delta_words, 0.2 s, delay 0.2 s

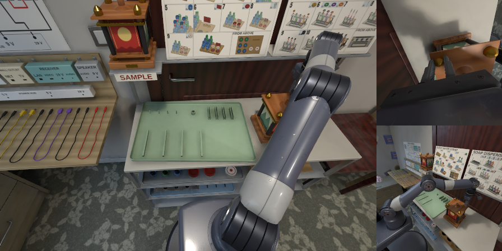R 491 494 586, 0 100 0, 18 0 -98, 24. Base. Camera 691, 0 78 62, 100 0 0

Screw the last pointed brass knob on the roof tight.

R away 1 cw 21 close 6 B500500500
